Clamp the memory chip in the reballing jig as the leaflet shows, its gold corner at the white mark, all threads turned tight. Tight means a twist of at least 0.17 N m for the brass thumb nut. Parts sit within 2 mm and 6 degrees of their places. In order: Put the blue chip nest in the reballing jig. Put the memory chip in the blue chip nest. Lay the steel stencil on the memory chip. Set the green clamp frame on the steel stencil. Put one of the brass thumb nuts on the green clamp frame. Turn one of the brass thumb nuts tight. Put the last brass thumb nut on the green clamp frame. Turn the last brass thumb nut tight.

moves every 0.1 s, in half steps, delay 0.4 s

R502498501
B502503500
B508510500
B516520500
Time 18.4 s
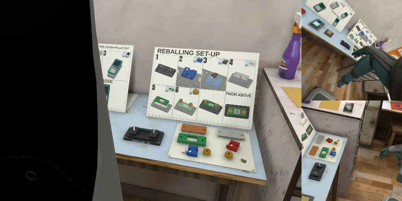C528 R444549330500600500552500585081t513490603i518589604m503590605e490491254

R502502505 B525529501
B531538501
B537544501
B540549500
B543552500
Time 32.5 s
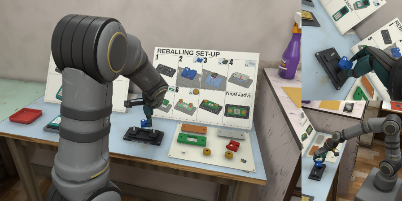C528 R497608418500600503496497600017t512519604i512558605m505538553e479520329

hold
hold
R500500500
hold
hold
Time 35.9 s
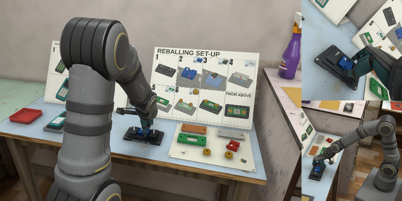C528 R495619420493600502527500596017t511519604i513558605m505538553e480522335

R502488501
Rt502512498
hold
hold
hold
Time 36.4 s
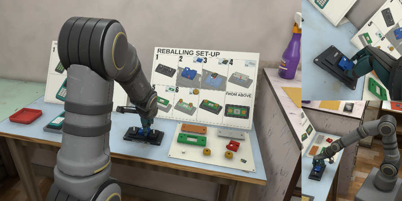C528 R495618420493600502527500596016t510519604i513558605m505538553e479522334

hold
hold
R500502500506506497500
R500504500511510492500
R500506500511510492500
R500506500
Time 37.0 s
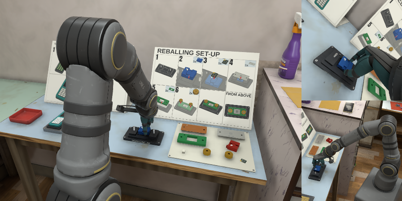C528 R495617420493600502527500596017t511519605i513558605m505538553e479521334

R500506500
R498504499
R496502498
hold
R499500497498500504500t503512497i502489497
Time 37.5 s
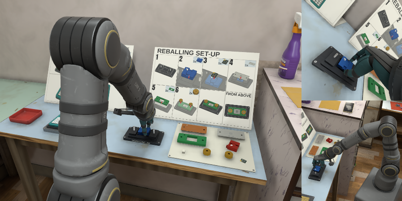C528 R495618420497600508532494595017t511519605i513558605m505538553e476521334

R500502500495500504500
R502504501495500506500
R503504504494500508500
R504504502
R504504502497500505500
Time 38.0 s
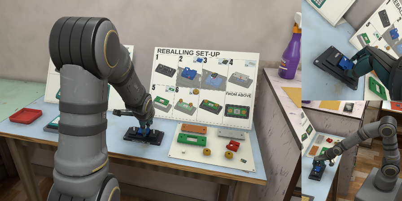C528 R494619420497600508532494595017t511519605i513558605m505538553e476521334

hold
hold
hold
hold
Rt502510499i500493499
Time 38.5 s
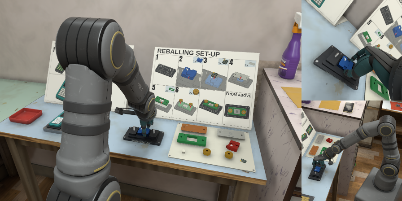C528 R495619420492600504532498595017t512518604i513558605m505538553e478522335

Rt501503500i500498500
Rt500499500i500501500
Rt500499500
Rt500498500i500502500
Rt500498500i500502500
Rt500495500i500505500m500500502
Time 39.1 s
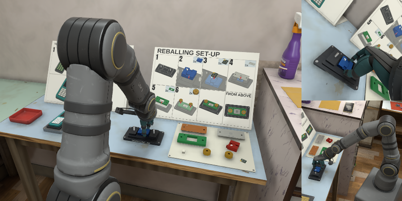C528 R495619420492600504532499595018t512518605i513558605m505538553e478522335

Rt501495500i500505500m500499505
Rt502495500m500498506
Rt502496500i500502500m500499506
Rt502496500m500500505
R500492500t501497500i500501500
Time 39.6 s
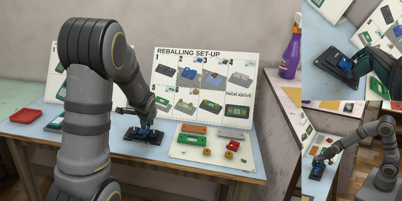C528 R495619420492600504532499595022t511515604i513562605m505538553e478522335

R500484500
R500478500498500499500t500499500m500500501
R502478501497500496500t500502500
R500482500496500491500
R500484500495500488500
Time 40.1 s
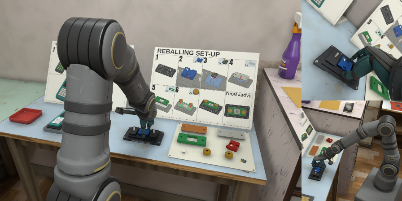C528 R495619420492600504532499595028t513511604i513565605m505536561e478522335

R499486502495500488500
R502488501496500491500t499501500
R504492502
hold
hold
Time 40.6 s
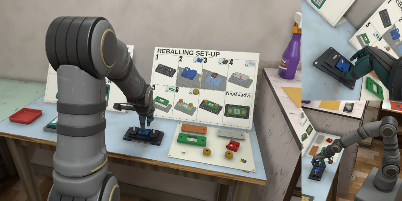C528 R495615420496600502532500595026t513512604i513565605m505536562e475521333

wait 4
Ri499502500
Rt500495501i499507501
Rt500487501i500515501
Rt500480500i500519499
Rt501482498i501516497
Rt500488498
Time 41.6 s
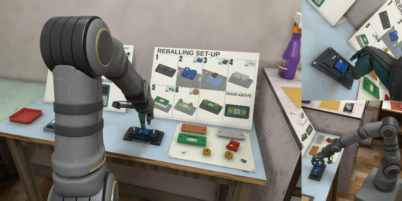C528 R495614420500600500532500595026t513512604i513566605m505536562e473521333

hold
Ri500502500
hold
hold
hold
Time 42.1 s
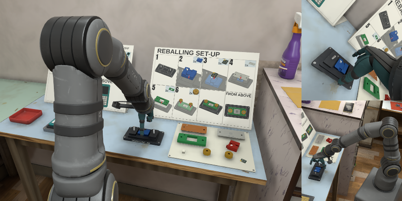C528 R495614420500600500532500595056t513493604i513586605m505536562e473521333

R510492494500502500500t500505501i500490499
R523486490500504500500t500509500i499488497
R547482479500508500500t500512496i500487492
R568486473500510500500t500514489i500488488
R592490462500514500500t500512487i501489490
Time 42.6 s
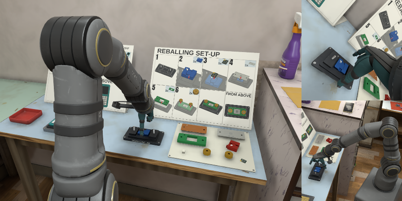C528 R495614420500600500532500595061t513489603i513589604m505536562e473521333

R610496454500514500500t501510490i501490494
R621500450500516500500t501510495i501491499
R627504447500516500500t501510498i500495500
R627506447501518498500t501510499i501495500
R628508445499518497500t500503500i500499500
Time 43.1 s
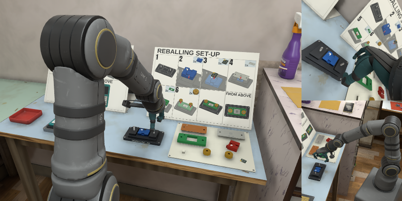C528 R504612416500600500537500593033t513507596i513568593m505536562e475520330

R628512445499518497500t499498500i500497499m500500499
R628512445498516499500t499498500i500497500m500500501
R628516445500516500500t500502500
R628516445500518500500t501504500m500500501
R624518448500518500500t500501500
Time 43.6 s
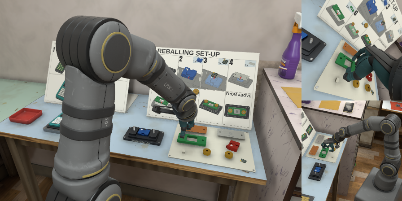C528 R531612405500600500548500588016t514520591i514559592m505536562e481521330

R622518448500518500500t500502499i500497499m500500499e555524520
R610520454501516498500t500501500i500500501m500501500e551524520
R593518460501514498500t500501500i500499500e545524517
R569518471501510498500t501501500i500501500e537520510
R549516480500508500500e529516506
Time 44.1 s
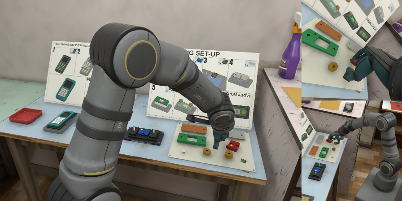C528 R557616394499600500558500581013t514520591i514557591m505536563e491524333

hold
R512506495
hold
hold
hold
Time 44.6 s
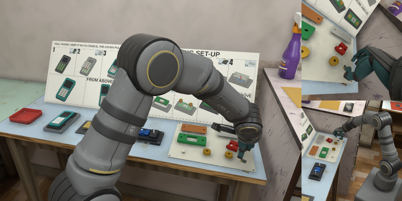C528 R572619387500600500564500576012t514522590i514556591m505537563e500528336

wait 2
R500512500
R501522498
R501530498
R500530500501498498500
R500526500
R500524500
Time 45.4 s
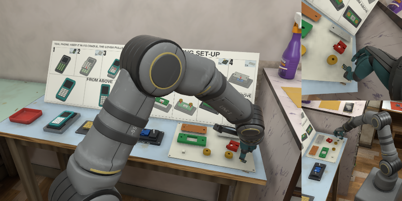C528 R574620387500600500565500576012t515522590i514556591m505537563e501529336

R500516500
hold
hold
R500504500499500502500t499500501
Ri499501501
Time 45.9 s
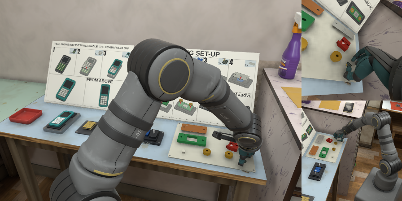C528 R574626387500600501565499576012t515522590i514556591m505537563e504531335

hold
Ri499501502
Rt499499501
Rt500504500i500496501
hold
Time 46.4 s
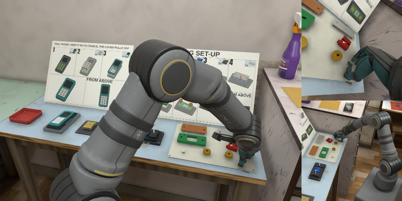C528 R574626386500600501565499576011t515523590i514556591m505537563e505531335

R500506500i501495500
Rt500503500i500496500
Ri500496501
Ri500496501
Rt500497501i500501501
Rt500500499i500499499m500499499
Rt501503498i501497498m500500497
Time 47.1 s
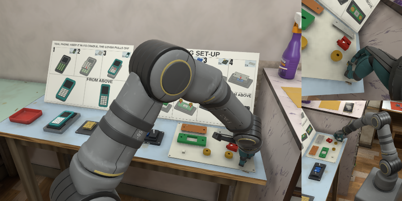C528 R574626386500600501565500576005t514526590i515551591m505537563e505531336

Ri501496499
Rm500500497
Rm500500497
R499500502t500504499
R497494501m500500497
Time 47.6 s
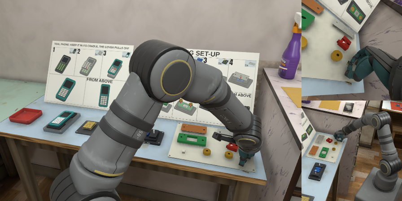C528 R574626386500600500565500576004t514527590i515550590m505537562e505531336

R497484501500502500500
R495474502500504500500
R482466504500510500500i500495498m500500498
R460462508500518500500
R436460514500524500500
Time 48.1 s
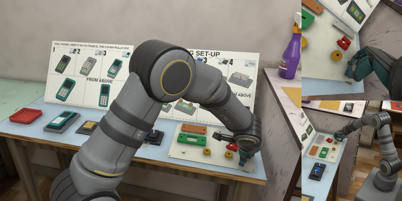C528 R574626386500600500565500576004t515527590i516549591m506537557e505531336

R414460518500530500500t501505498m500501498
R400468522500530500500
R398478523500530500500e402478506
R399488524500528500500e408486508
R402498523499528502500e409494514
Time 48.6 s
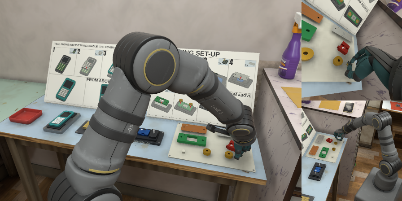C528 R568620387500600500571499571004t514527590i515549591m506537555e497527336

R399512524499528502500
R407524523500526500500
R425540519501522498500
R451548513501514498500
R474548507500508500500
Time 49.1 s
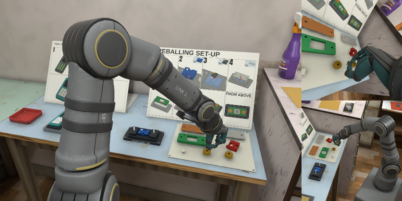C528 R548616392500600500583500555004t515527590i515549591m506538553e477522337

R490538502
R497524501
hold
R500504500
hold
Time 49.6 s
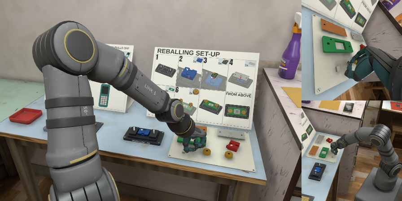C528 R535622395501600500590499543004t515527590i515549591m506538553e463526345

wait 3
Rt500503499i501497499
Rt500501500i500499500
Rt500499500i500501500
Rt500498500i500502500
Rt500497500i500503500
